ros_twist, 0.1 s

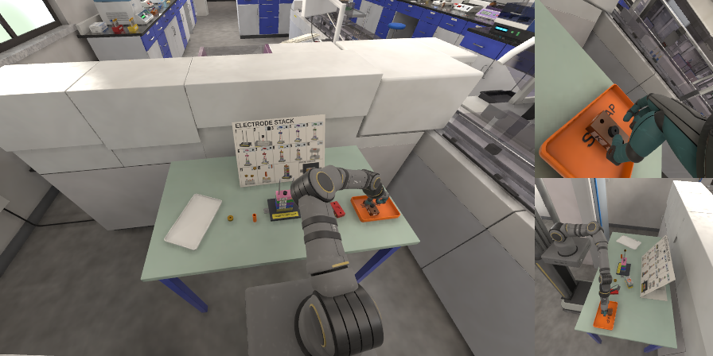R 450 -369 42, 0 0 -100, 2 -100 0, 16, tips 14 18 90, 14 58 91, 5 36 63. Base. Head -8 48. Camera 18 147 762, 66 -9 -74, -14 -99 0

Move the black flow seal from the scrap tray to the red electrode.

twist: {linear: {x: 0.001, y: -0.001, z: -0.010}, angular: {x: 0.00, y: 0.00, z: 0.00}}
gripper: {position: 0.012}
thumb: {thumb_x: 0.000, thumb_y: 0.012, thumb_z: 0.000}
index: {index_x: 0.000, index_y: 0.000, index_z: 0.000}
middle: {middle_x: 0.000, middle_y: 0.000, middle_z: 0.000}
cmd_vel: {linear: {x: 0.000, y: 0.000}, angular: {z: 0.00}}
head: {pan: 0.00, tilt: 0.00}
